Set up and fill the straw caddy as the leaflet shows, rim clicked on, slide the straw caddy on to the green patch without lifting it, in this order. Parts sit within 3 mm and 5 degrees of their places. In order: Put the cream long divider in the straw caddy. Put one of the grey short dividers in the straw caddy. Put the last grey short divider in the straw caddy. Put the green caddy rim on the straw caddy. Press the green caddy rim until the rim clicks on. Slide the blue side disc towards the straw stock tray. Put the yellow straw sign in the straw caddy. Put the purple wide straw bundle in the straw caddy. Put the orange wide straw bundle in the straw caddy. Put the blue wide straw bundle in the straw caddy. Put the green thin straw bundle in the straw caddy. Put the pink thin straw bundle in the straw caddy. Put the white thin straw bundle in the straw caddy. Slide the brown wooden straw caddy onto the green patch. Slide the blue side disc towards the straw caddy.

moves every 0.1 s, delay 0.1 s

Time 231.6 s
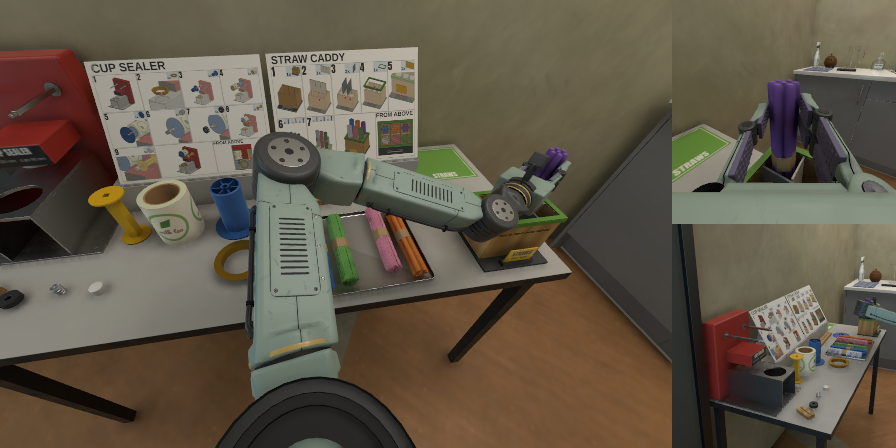C545 R617589374577499563563500423037e483563334

R500503500
hold
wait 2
R500498500
R499497499
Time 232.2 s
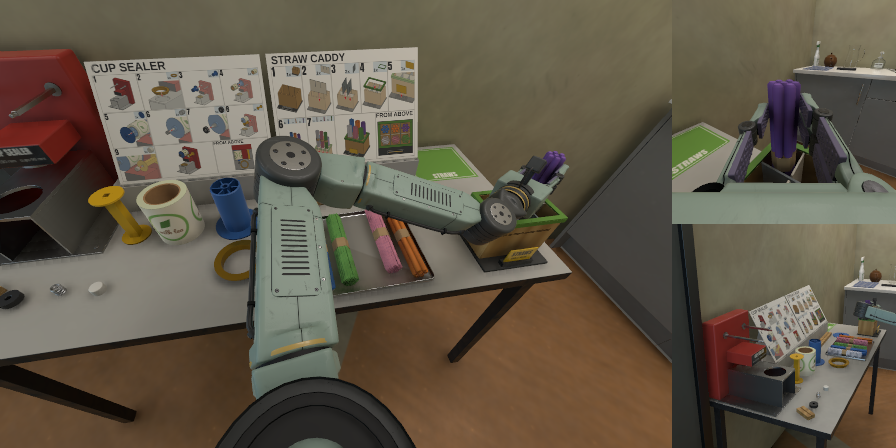C545 R617590374577499563563500423037e483565334

hold
hold
R500502500
R500503500
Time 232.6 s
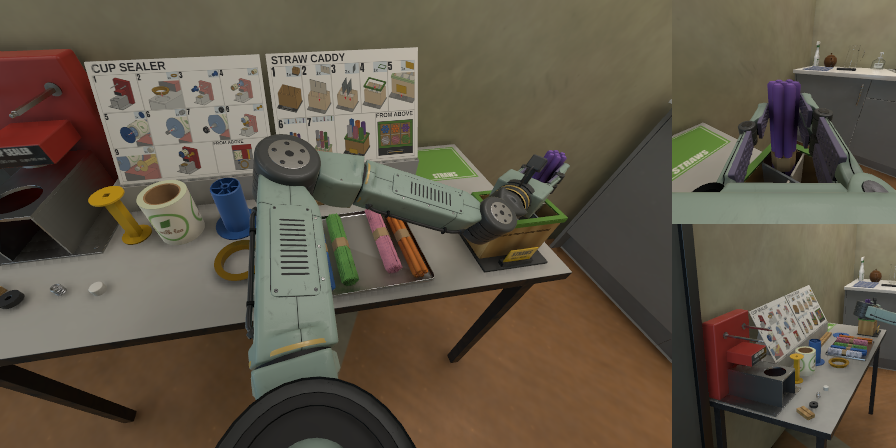C545 R617589374577499563563500423037e483564334

hold
hold
hold
R500500500500500500509
hold
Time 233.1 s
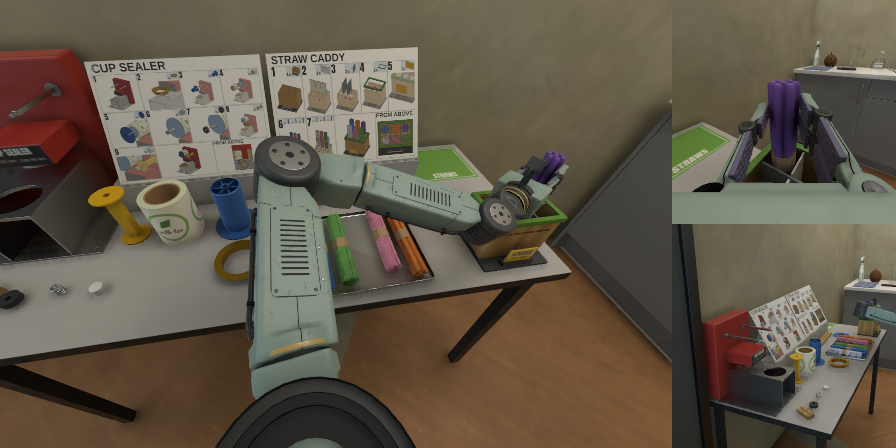C545 R617590374577499563563500423037e483565334

hold
hold
hold
hold
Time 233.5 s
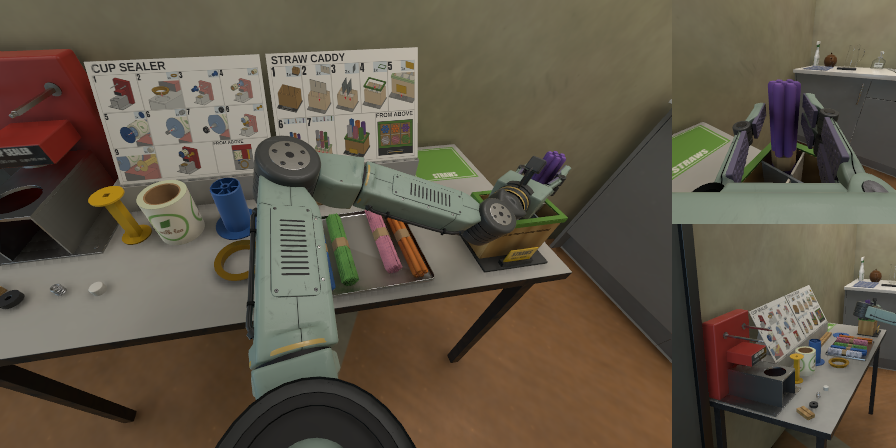C545 R617590374577499563563500423046e483565334

R489498491
R478498484499500501500
R464500485495498502500
R458505492491495503500
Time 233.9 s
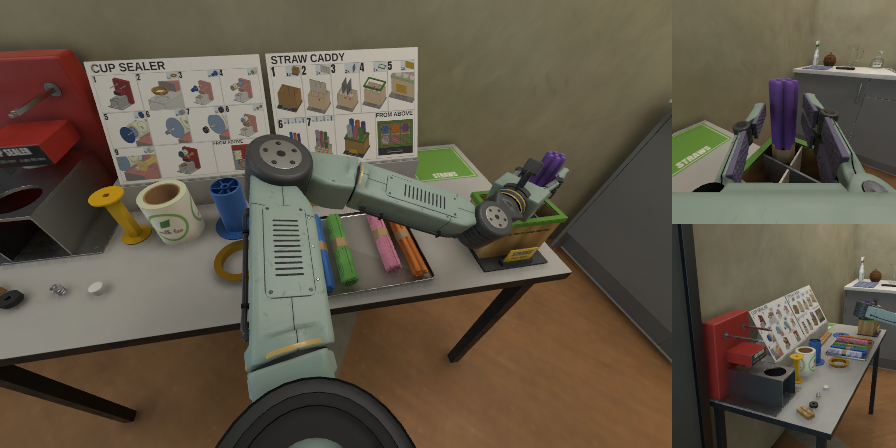C545 R613590370577500563563500423046e479563333

R457510501487492505500
R462513510484491506500e478474484
R466513514483491506500e480485487
R468513513482491506500e480493489
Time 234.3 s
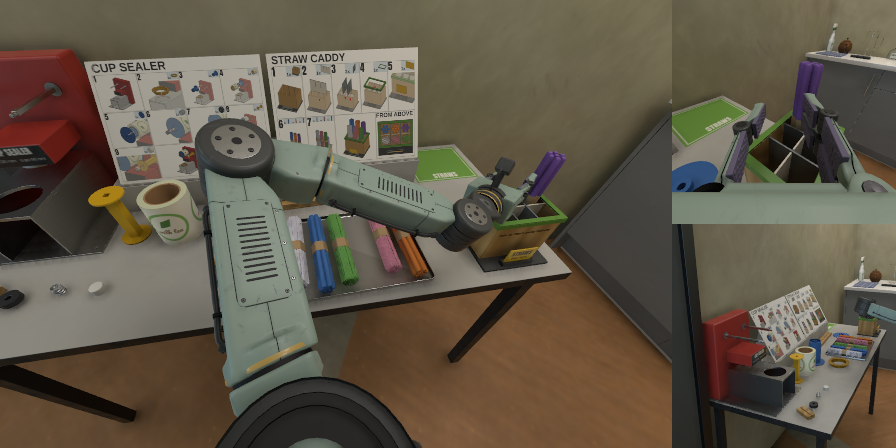C545 R596593370571516569571492430046e467555327

R470512511482490506500e483498492
R473510510483490506500e486498493
R475510509484491507500e490503496
R475509508483491507500e492504497
